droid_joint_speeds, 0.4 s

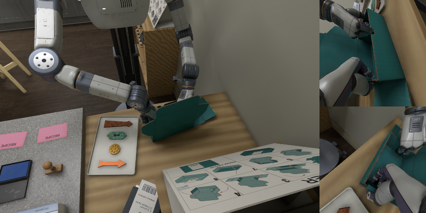R joints 63 11 -98 76 75 -57 -31, 466 41 27, 5 -33 -94, -13 93 -34, 9, tips 16 31 123, 16 66 124, 6 43 71, -10 40 63, -21 40 57. L joints -11 23 -8 109 28 -43 -57, 486 244 32, 50 29 -82, -54 84 -3, 0, tips 6 -40 122, 17 -50 125, 6 -45 63, -10 -42 56, -22 -42 51. Torso joints 887. Base. Camera 899 -7 747, -57 15 -81, 23 97 2

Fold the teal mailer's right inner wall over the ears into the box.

[-0.02, 0.05, 0.03, 0.01, 0.04, 0.03, -0.07, 1.00, 0.002, 0.011, -0.005, 0.003, -0.005, -0.004, 0.000, 0.000, -0.009, 0.000, 0.000, -0.006, 0.001, 0.001, -0.007, 0.00, 0.00, 0.00, 0.00, 0.00, 0.00, 0.00, 1.00, 0.000, 0.000, 0.000, 0.000, 0.000, 0.000, 0.000, 0.000, 0.000, 0.000, 0.000, 0.000, 0.000, 0.000, 0.000, 0.000, 0.000, 0.000, 0.000]
